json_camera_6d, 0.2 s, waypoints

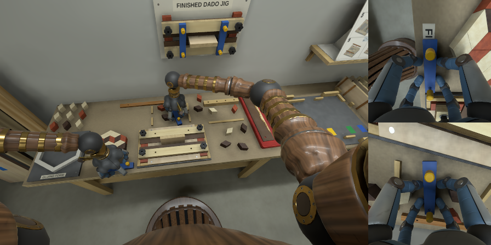R -54 -55 991, 0 55 83, -91 -34 23, 54, tips 0 -36 179, 37 0 179, 0 37 179, -37 0 179. L -345 232 800, 0 56 83, -79 -51 34, 55, tips 0 38 179, 37 0 179, 0 -37 179, -37 0 179. Base. Camera 784, 0 -55 -83
{"right": {"position": [-0.054, -0.055, 0.991], "rotation": [-0.414, 0.759, -0.503, -0.910, -0.344, 0.231], "gripper": 0.054, "thumb": [0.000, -0.036, 0.179], "index": [0.037, 0.000, 0.179], "middle": [0.000, 0.037, 0.179], "ring": [-0.037, 0.000, 0.179]}, "left": {"position": [-0.345, 0.232, 0.800], "rotation": [-0.611, 0.659, -0.439, -0.792, -0.507, 0.341], "gripper": 0.055, "thumb": [0.000, 0.038, 0.179], "index": [0.037, 0.000, 0.179], "middle": [0.000, -0.037, 0.179], "ring": [-0.037, 0.000, 0.179]}, "base": [0.000, 0.000, 0.000]}

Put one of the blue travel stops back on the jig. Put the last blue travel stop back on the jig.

{"right": {"position": [-0.054, -0.055, 0.991], "rotation": [-0.414, 0.759, -0.503, -0.910, -0.344, 0.231], "gripper": 0.029, "thumb": [0.000, -0.024, 0.179], "index": [0.025, 0.000, 0.179], "middle": [0.000, 0.025, 0.179], "ring": [-0.025, 0.000, 0.179]}, "left": {"position": [-0.344, 0.232, 0.799], "rotation": [-0.611, 0.659, -0.439, -0.792, -0.507, 0.341], "gripper": 0.029, "thumb": [0.000, 0.026, 0.179], "index": [0.025, 0.000, 0.179], "middle": [0.000, -0.025, 0.179], "ring": [-0.024, 0.000, 0.179]}, "base": [0.000, 0.000, 0.000]}
